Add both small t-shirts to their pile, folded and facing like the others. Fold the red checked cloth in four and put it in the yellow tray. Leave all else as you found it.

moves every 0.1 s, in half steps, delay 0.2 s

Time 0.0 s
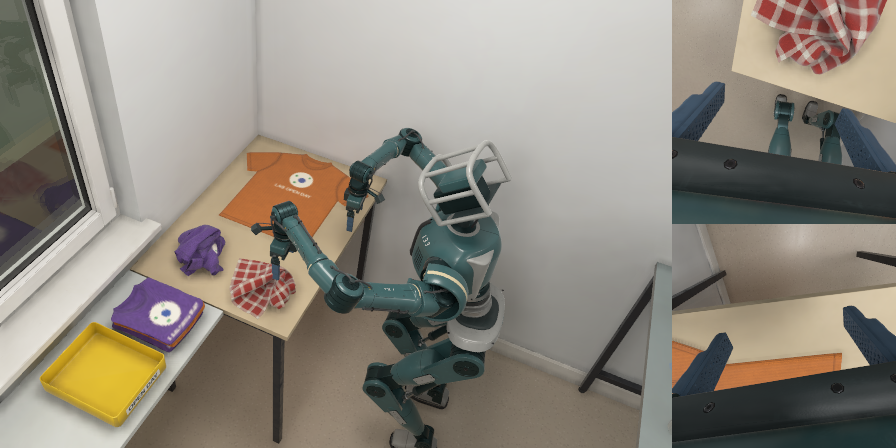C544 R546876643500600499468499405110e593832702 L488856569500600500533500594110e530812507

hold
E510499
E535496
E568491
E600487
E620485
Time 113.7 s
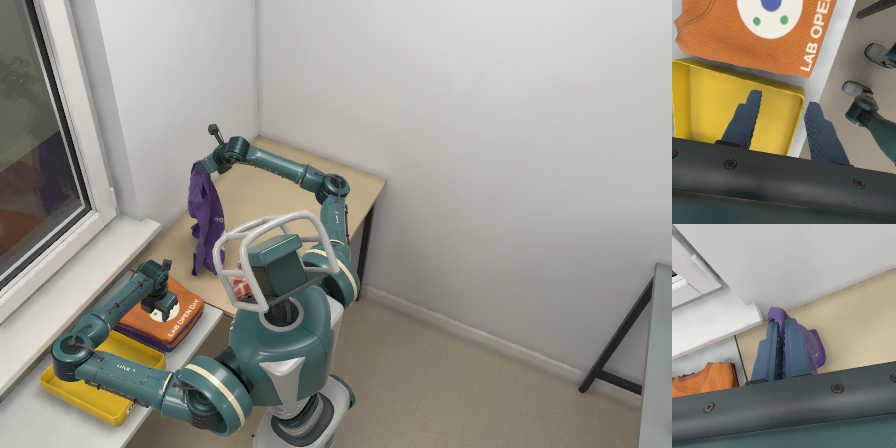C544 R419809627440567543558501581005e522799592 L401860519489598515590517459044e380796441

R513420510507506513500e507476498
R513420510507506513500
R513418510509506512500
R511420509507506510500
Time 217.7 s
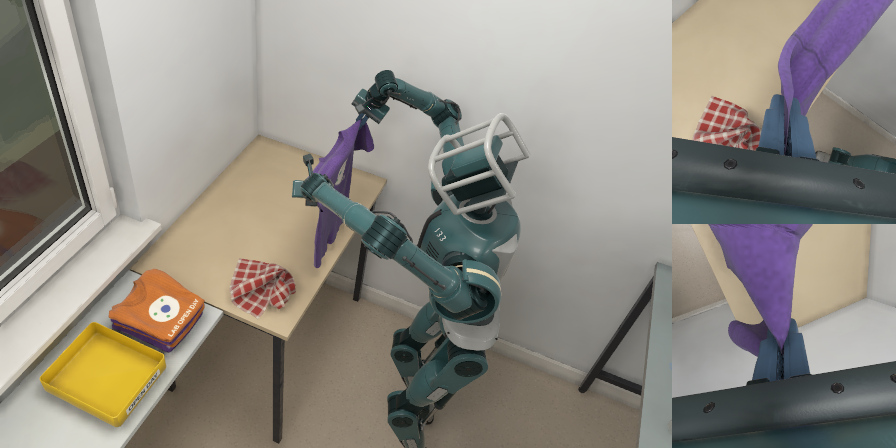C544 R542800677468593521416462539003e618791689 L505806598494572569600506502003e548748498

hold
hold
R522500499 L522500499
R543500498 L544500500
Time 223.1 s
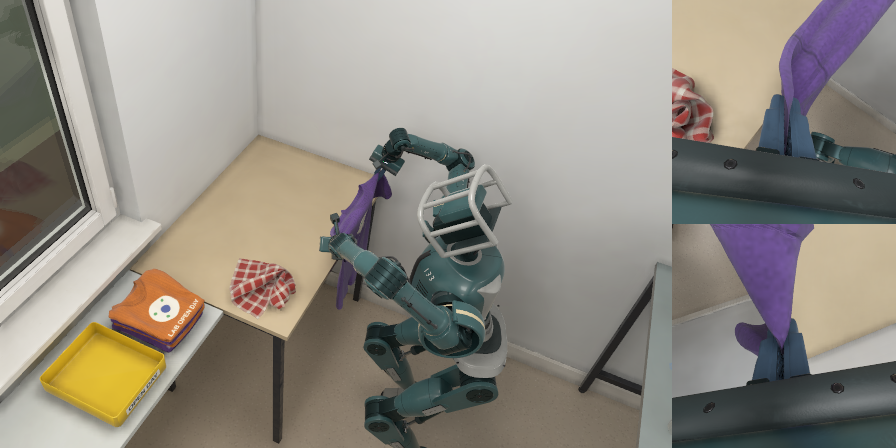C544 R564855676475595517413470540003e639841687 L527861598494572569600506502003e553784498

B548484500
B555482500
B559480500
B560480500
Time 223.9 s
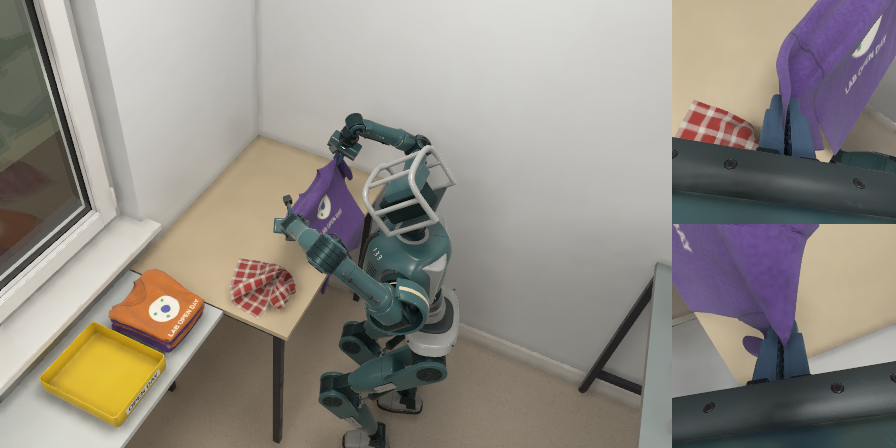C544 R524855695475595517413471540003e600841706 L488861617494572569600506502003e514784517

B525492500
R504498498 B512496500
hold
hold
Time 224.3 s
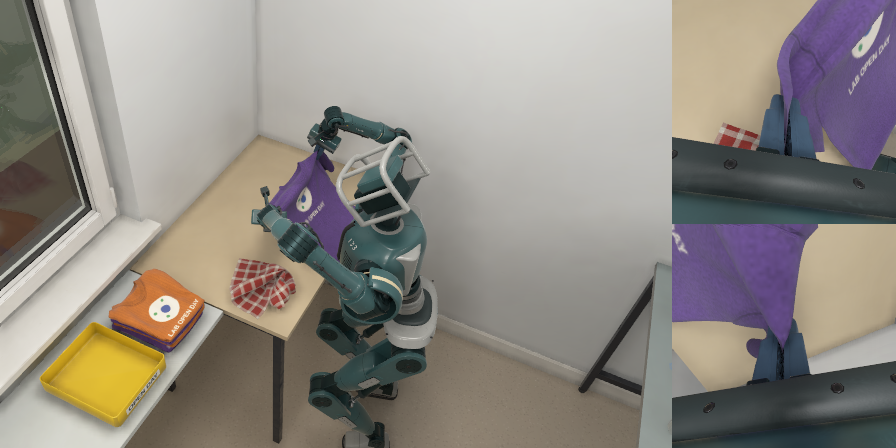C544 R508856703476595517413471540003e585841713 L472861624494572569600506502003e498784525

hold
hold
hold
hold
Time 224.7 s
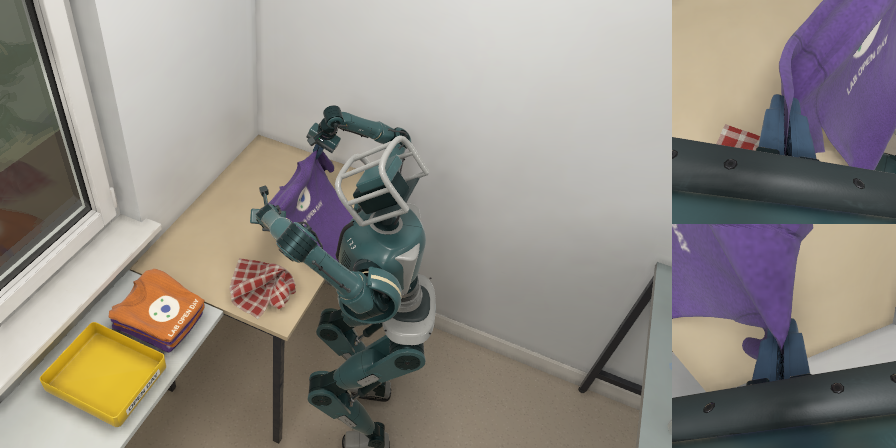C544 R509855703475595517413470540003e584841714 L472861624494572569600506502003e498784525

hold
hold
hold
hold
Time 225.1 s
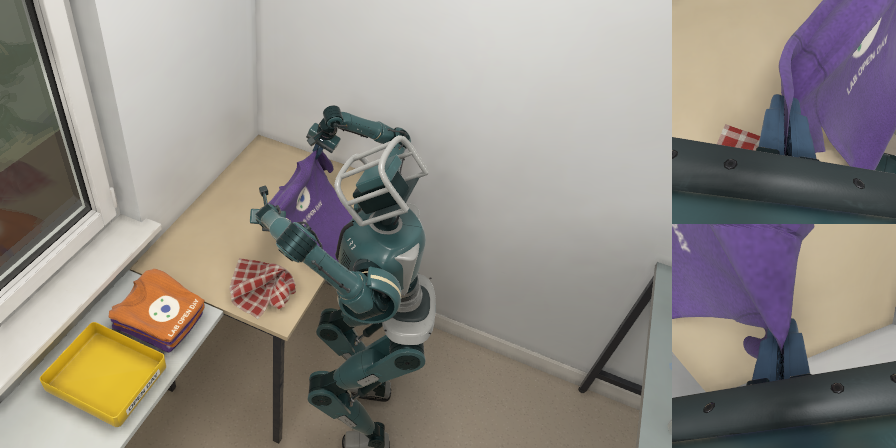C544 R508855703475595517413470540003e584841714 L471861624494572569600506502003e498784525

hold
hold
hold
hold
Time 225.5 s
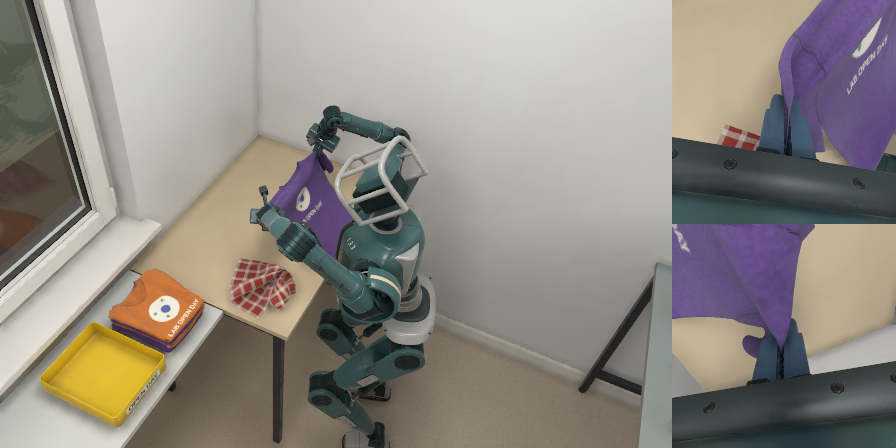C544 R508855703475595517413470540003e584841714 L471861624494572569600506502003e497784525

hold
hold
hold
hold
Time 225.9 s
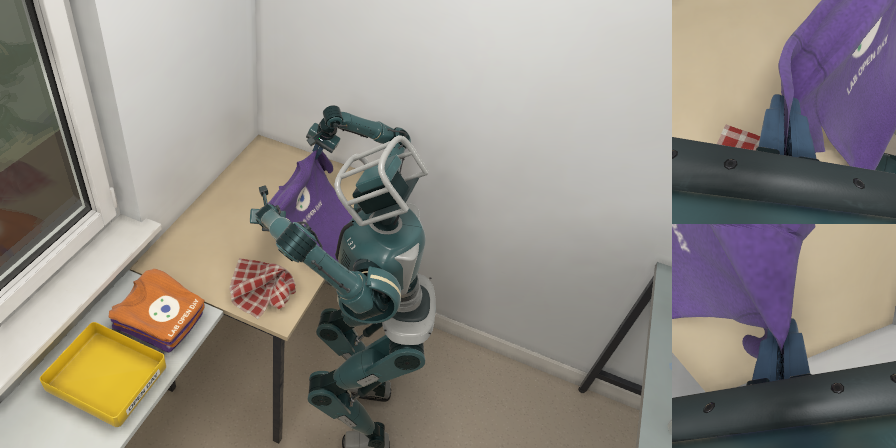C544 R508855703475595517413470540003e584841714 L471861624494572569600506502003e497784525

hold
R484512507499500498500 L485510507
R467526515498500496500 L473522512
R458532519498500495500 L465530516
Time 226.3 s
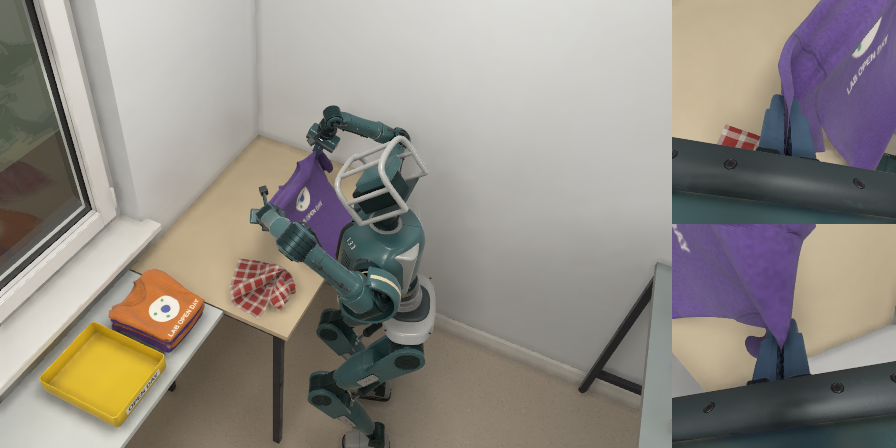C544 R508855703475595517413470540003e584841714 L471861624494572569600506502003e497784525

R461532520498500496500 L467528515
R462530519498500496500 L467526515
R462530519 L467528515
R460532518498500496500 L466528513
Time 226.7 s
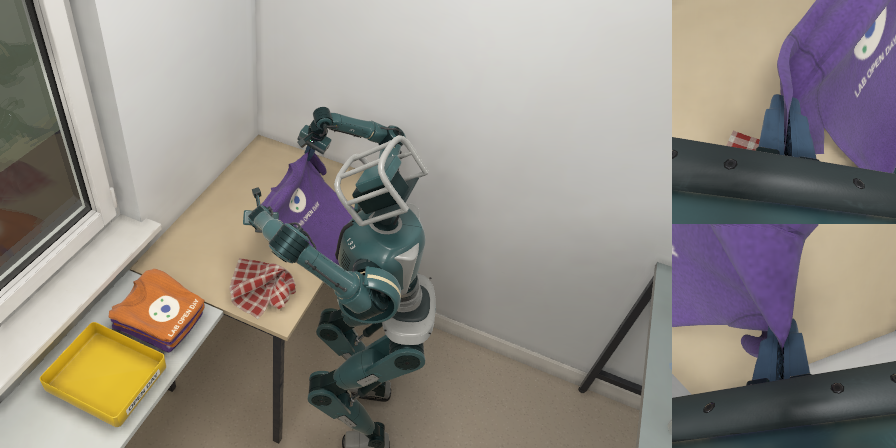C544 R501861706478596516412474540003e579840715 L466866627494572569600506502003e492790528

R462532517498500496500 L466528513
R464532518498500496500 L467528515
R464532518498500496500 L467530515
R464534516498500496500 L467528515500498500500
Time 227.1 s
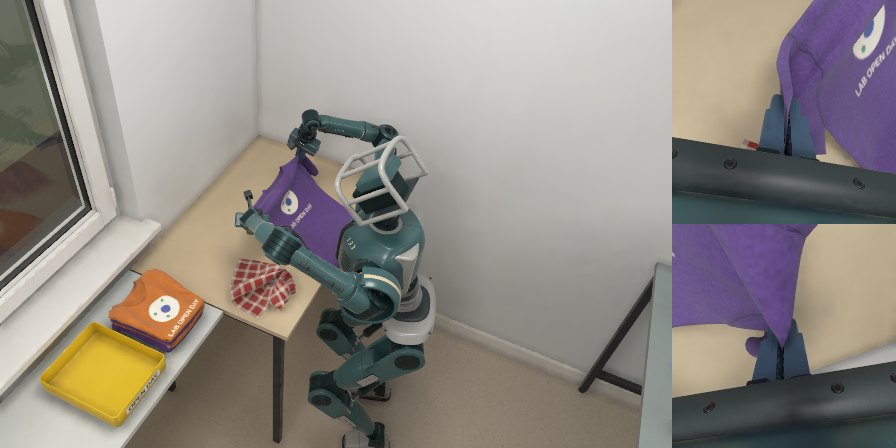C544 R492869710482597514411477541003e573840716 L458872631494572569600506502003e487796532

R462534517498500496500 L467530515
R464536518498500495500 L467530515
R464538518498500495500 L465532516
R464538518498500495500 L465532516
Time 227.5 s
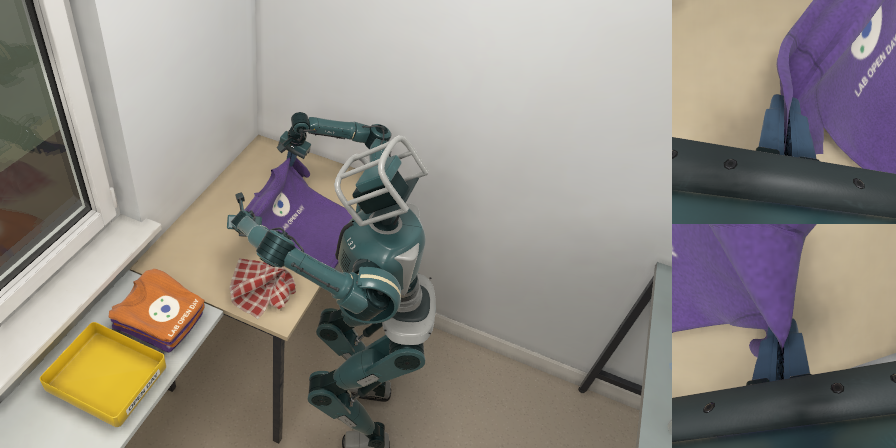C544 R484876714485598512411481541003e565840716 L451879634494572569600506502003e483804536

R464536518498500495500 L467532515
R464536516498500495500 L467530515
R465536516499500492500 L467530515
R468536517499500492500 L467530515
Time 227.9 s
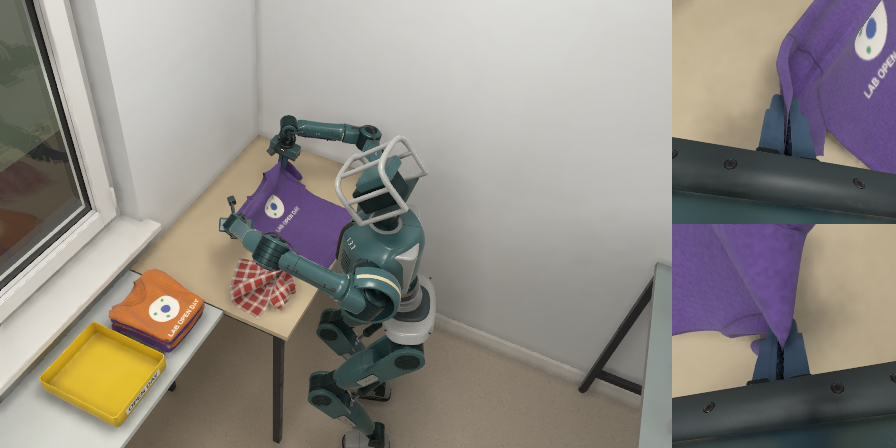C544 R476884718489599510410486542003e557842716 L443886638494572569600506502003e480813540

R468534517498500495500 L469530514
R468530517498500495500 L471526513
R467528515497502493500e450500487 L471524513
R467528515496502491500 L469524514e498548521
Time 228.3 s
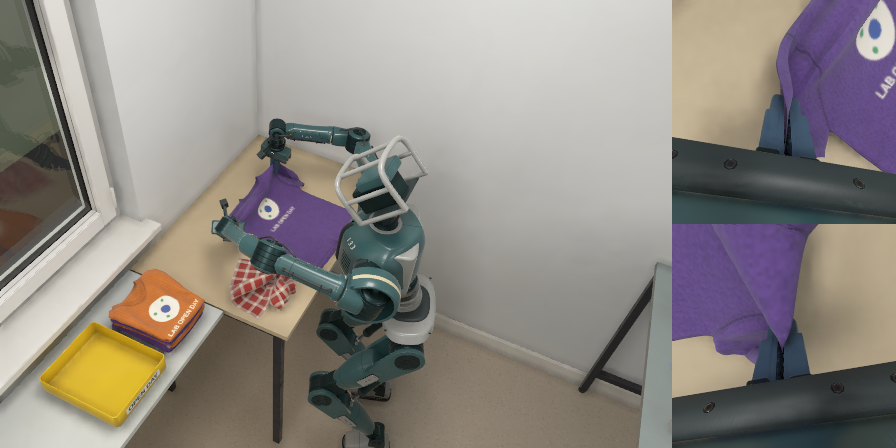C544 R469892722495600508410492542003e547844714 L436893641494572569600506502003e478823545

R468524517496500491500 L471522513e497554519
R472524515496500491500 L474522511e500552520
R476522511496500491500 L480522509498500501500e505544520
R484522507499500492500 L487522506
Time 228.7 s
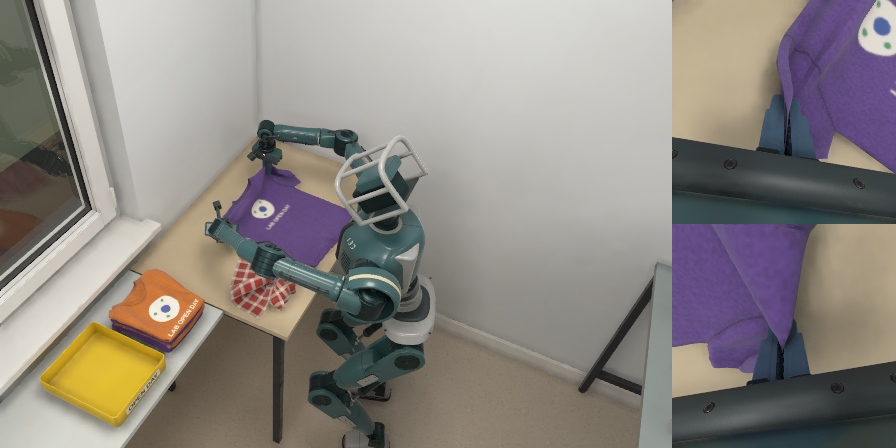C544 R461898725502600504410500543003e535844710 L430898644494572569600506503003e477833550

R492522506499500494500 L493520503
R495522504498500495500 L497520503
R496520502498500496500 L496518502
R498512501 L497512499
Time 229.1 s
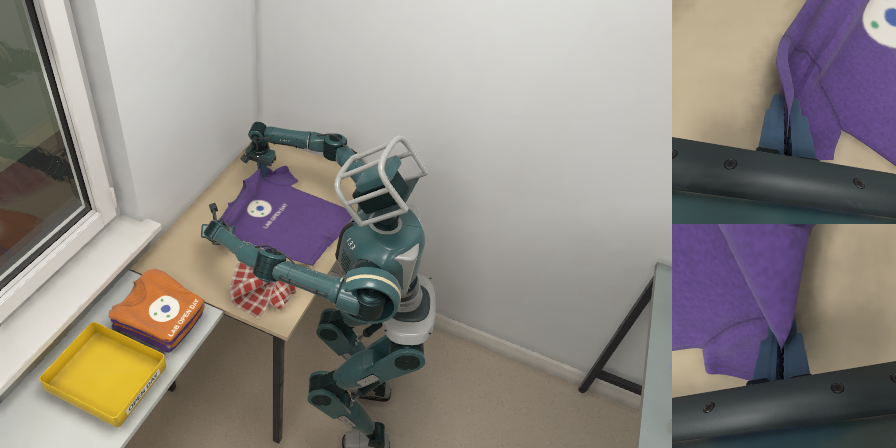C544 R458903727508600502410506543003e526846706 L427902645494572569600506502003e478841553

hold
R500498500500500500500 L500500500
hold
hold
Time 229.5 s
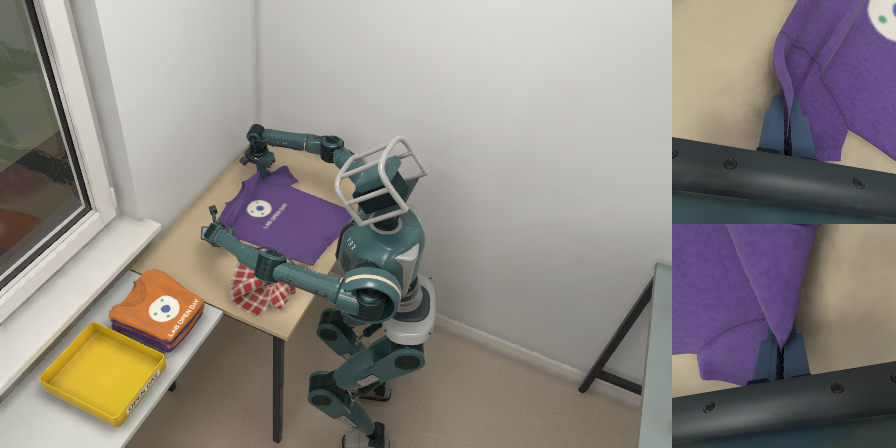C544 R457906727510599501410509542003e524847705 L426905645494572569600506503003e479843554

R500500500
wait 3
R495500504
R490500507 L499502498
R487500506
R487500506 L499502498
R488500508 L499502498
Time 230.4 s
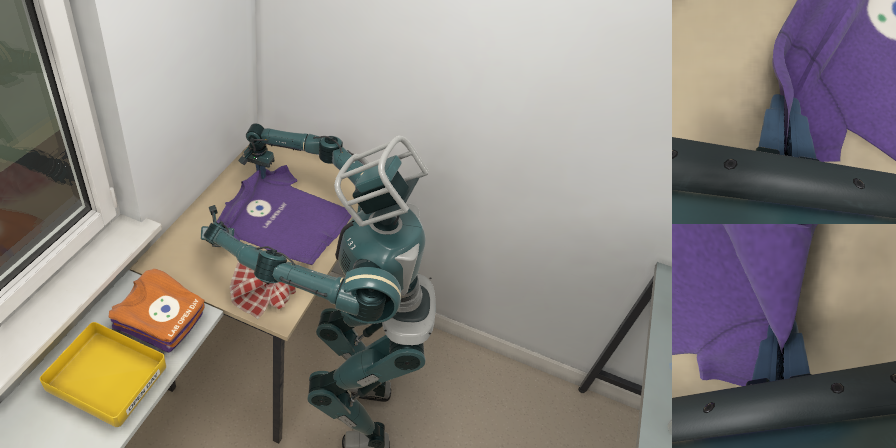C544 R456906727510599501410509543003e523847704 L426905645494572569600506502003e479843554

R488500508 L498502496
hold
hold
hold
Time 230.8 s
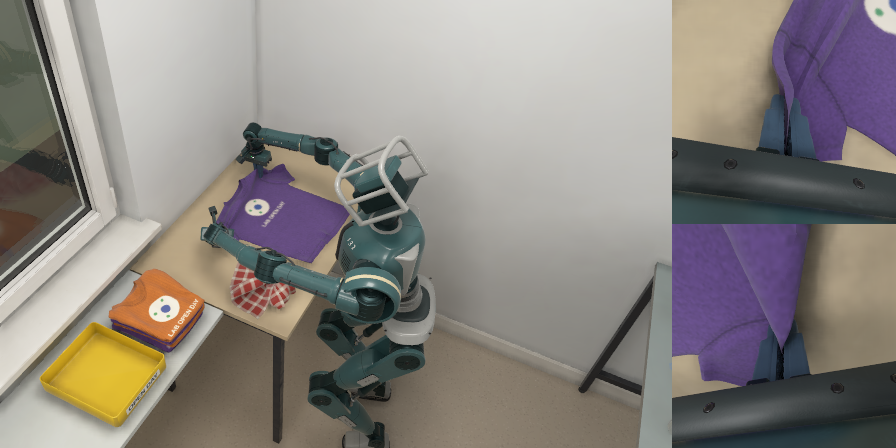C544 R454906729510599501410509542003e518847701 L426905645494572569600506503003e478844554

hold
hold
R500502500
L502500499
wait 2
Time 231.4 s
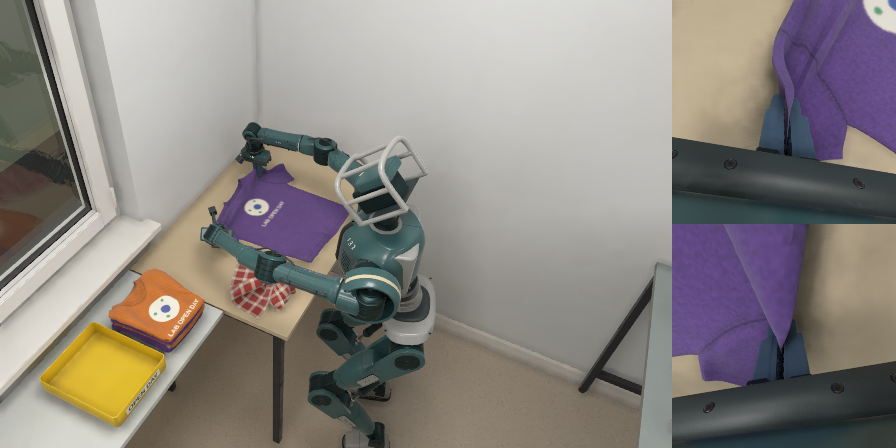C544 R453906729510600501410509542003e518847700 L426905645494572569600506503003e478843554

hold
R501500502499500498500
R501500502499500498527 L499500498502500499527
R500500500
L500502500500500500500
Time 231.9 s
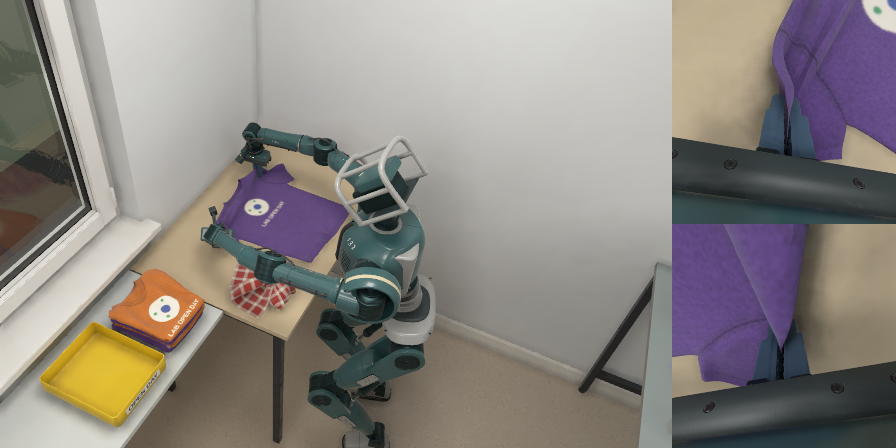C544 R454907729510599501410509542003e518847700 L426905645494572569600506502003e478843554

hold
hold
hold
hold
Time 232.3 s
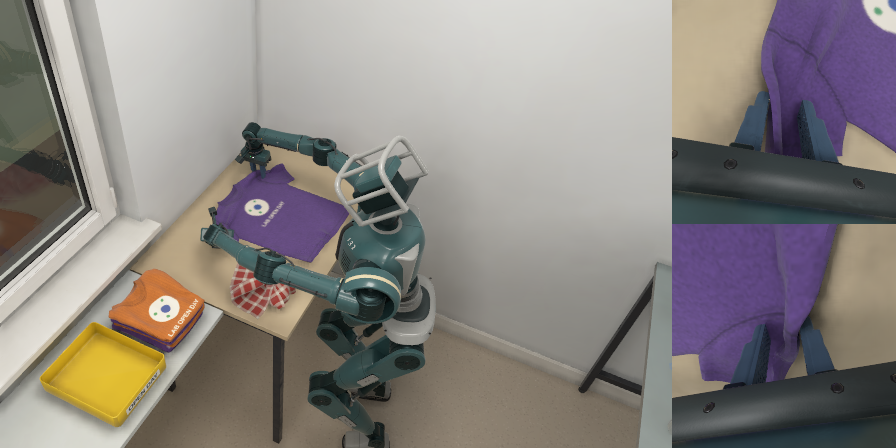C544 R454907729511599501410509542030e517847700 L426906645494572569600506502030e478844553

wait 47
R498480501501500502503 L497484488500500500503
R495458502502500504505 L494470476500500500506
R495450502502500504500 L494462472
R495456502502500504503 L500466476
R496466502502502504500 L503468483500502500500
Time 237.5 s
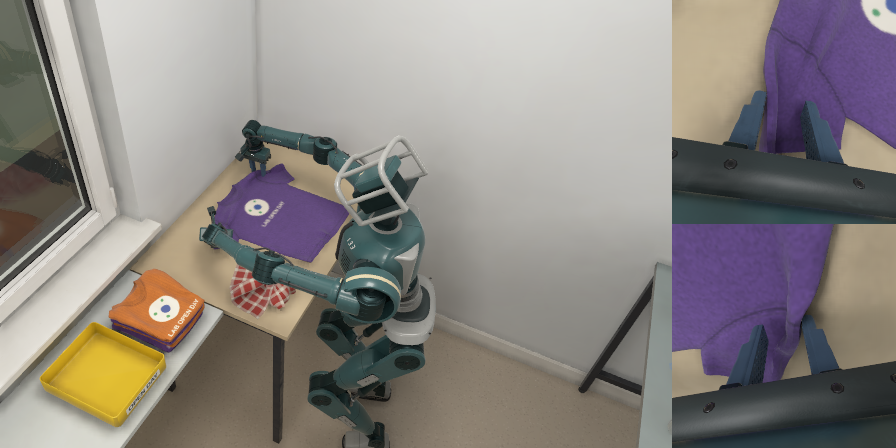C544 R453902729509600501410508542035e518846701 L425902642494572569600506503036e477840550

R497472499502504504500 L510470487499504503503
R497478497502510504500 L514472492493512508500
R498484495500518504500 L517472494487520515500
R496490491501524506500 L524470500485524515500
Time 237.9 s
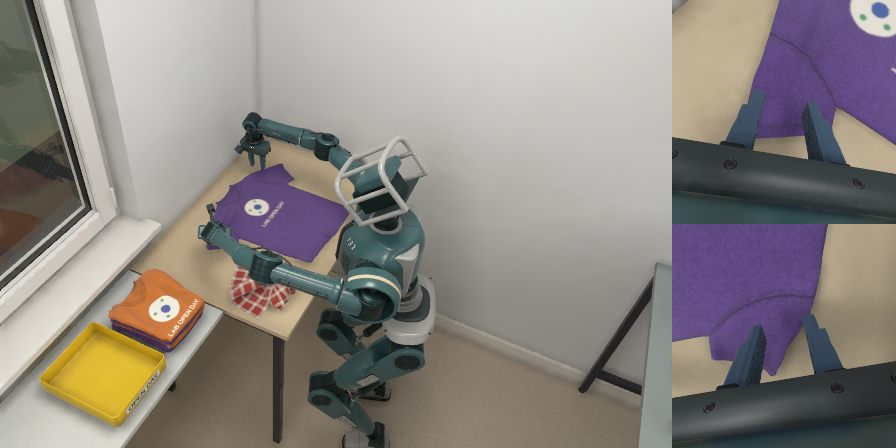C544 R452894730507600502410505544038e519842702 L426895638494572569600507501039e476833545

R493490485501524506503 L531470501485524515500
R491490480501524506500 L537470503486524517500
R492490477499524507500 L541470504484526518503
R491490475499524507500 L544470506483526516500
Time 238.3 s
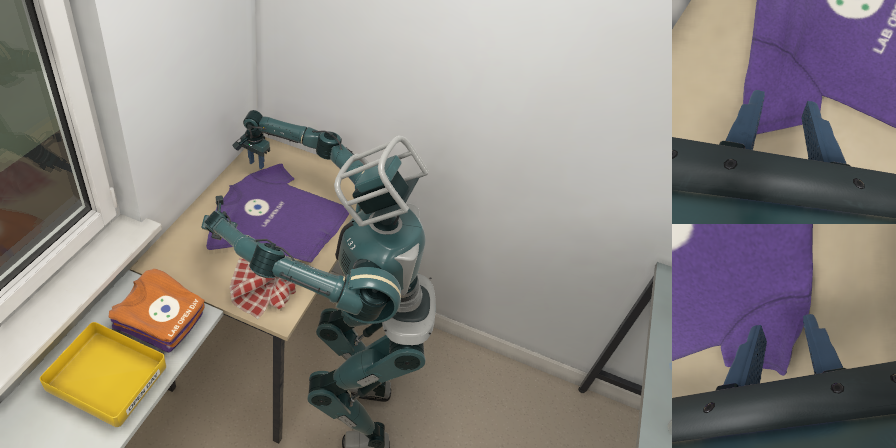C544 R451891728503600502418501557038e521842703 L431889637496578562597517484039e477825545

R490492472500524504500 L546472506485524515500
R486494469500524504500 L549474507486524517500
R486494469501524506500 L551476506486526517500
R486494469501524506500 L552478508485526515500
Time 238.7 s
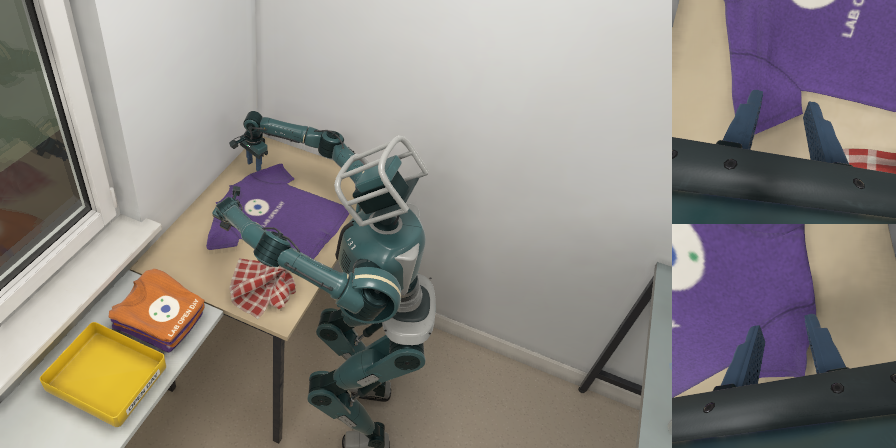C544 R449889722499600502430498571041e523841704 L441883638496584553589527464042e481815547

R487496471501522506500 L548482505485522515500
R491498480500512504500 L530490504491514509500e507488501
R498500495498504501500 L512496501e482522484
L500500500500500500500e471540476
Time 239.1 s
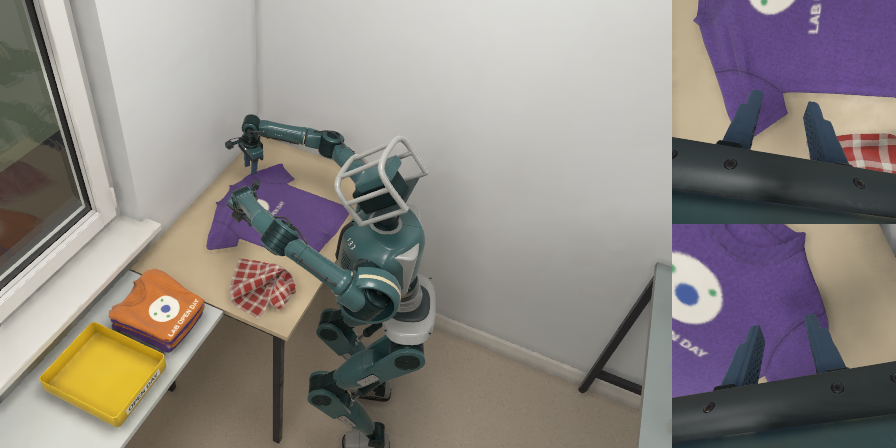C544 R446888715495600503444495583041e523842704 L452878640494589545577532445042e486806550

Le472544477
L500500500500500500500e474548481
Le476552485
Le478556486
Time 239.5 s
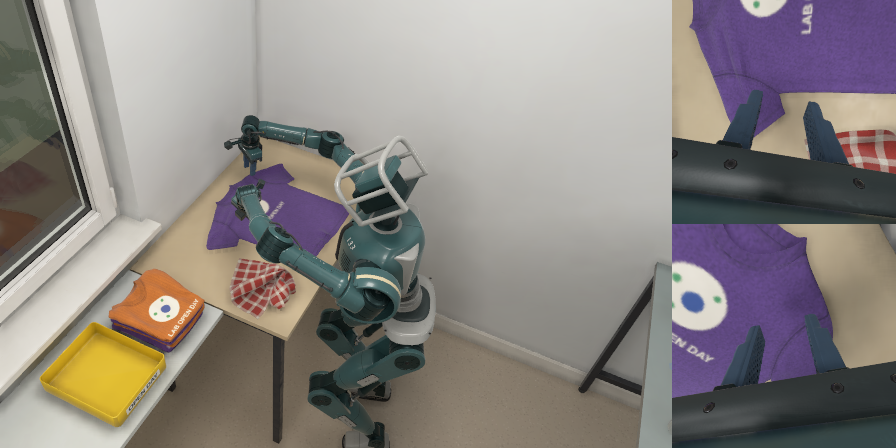C544 R446888715495600502445495584041e523842704 L453877640494590543575533443042e482812546

Le482556488
Le484560494
Le488564497
R500500500500500500503 Le492562501
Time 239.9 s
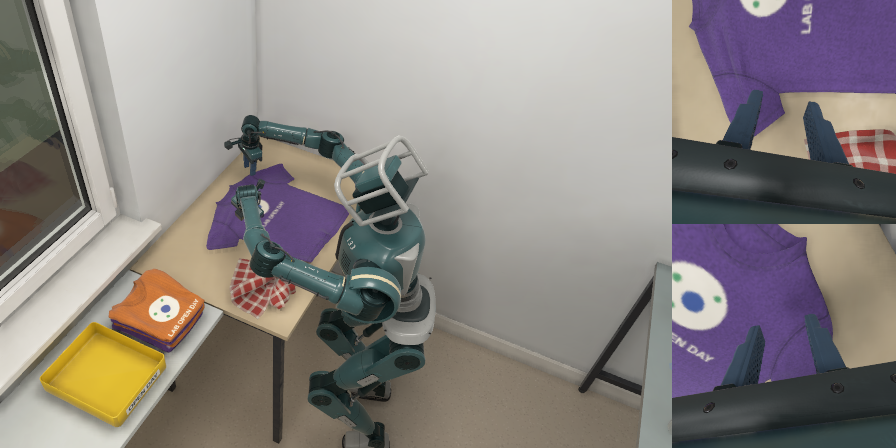C544 R446888715495600502445495584041e523842704 L453877640494590544576533443042e477824543

R496500491501506502500 L513500501496506506500e497538503
R491498480500516504500 L534494502490516511500e502506510
R488498473501522506500 L547492503487524515500
R487500471500524504500 L549496502485528515500
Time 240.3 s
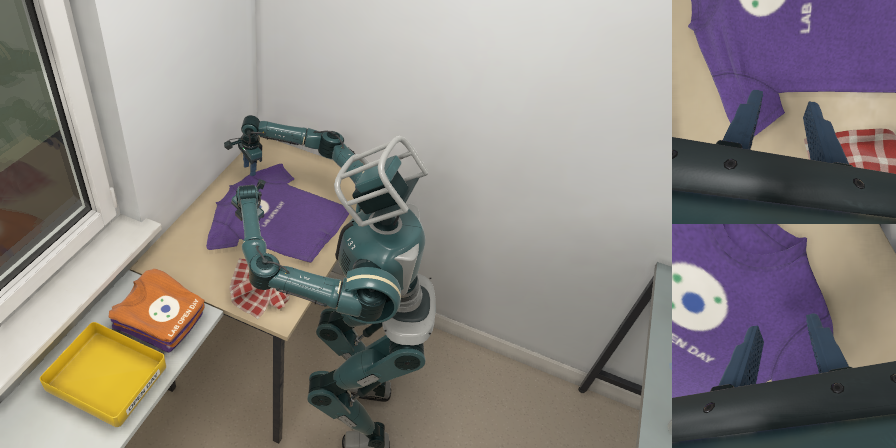C544 R445888714495600503447495585044e523842704 L454877640493590543574533442042e475836543

R487500471500524504500 L548500500486528513500
R488500473498524505500 L548500498488530508500
R488500473498524505500 L548502498489532505500
R485502472497524503500 L548504498489532505500
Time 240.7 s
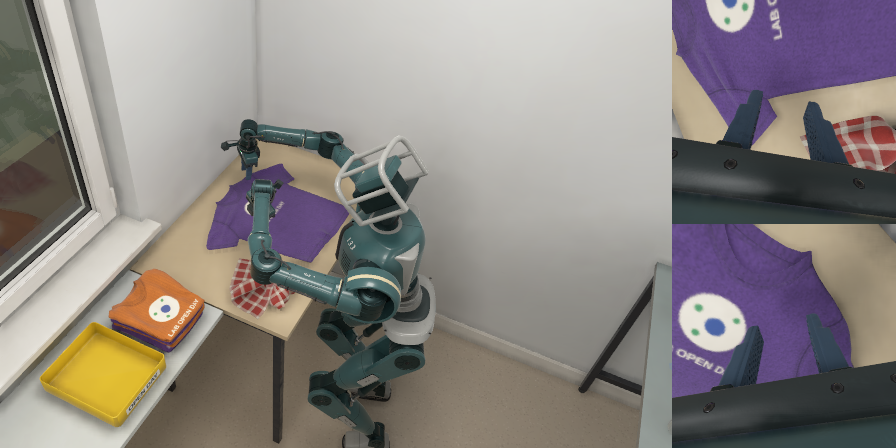C544 R443888708492600504463493592044e522842704 L464876640491593535558533425042e476832546

R485504472497524503500 L549508496489530505500
R485504472499524503500 L549510496487530506500
R486504469499524503500 L549510496487530506500
R486506469497524503500 L550512495489532505500
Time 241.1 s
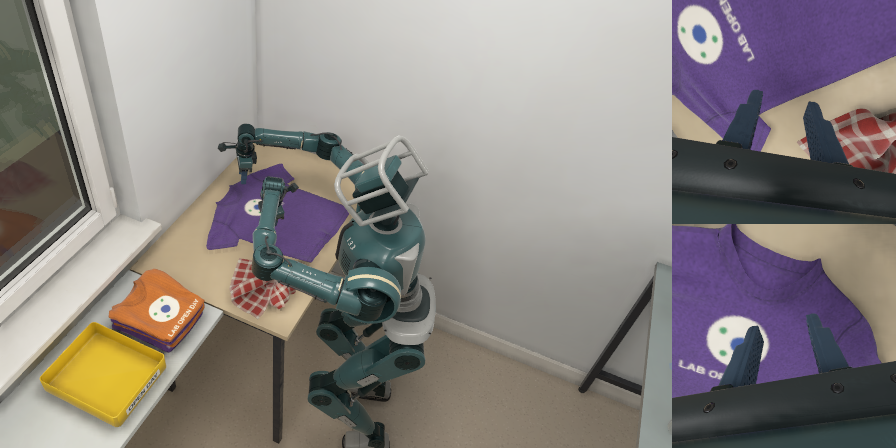C544 R440888702489599504481494598044e521843703 L475877639494596529537529412042e477831548

R487506471498524505500 L550516495489532505500
R484506470498524505500 L552518494489530505500
R483508468497524503500 L552520494489530505500
R483508468497524503500 L551520492490530507500
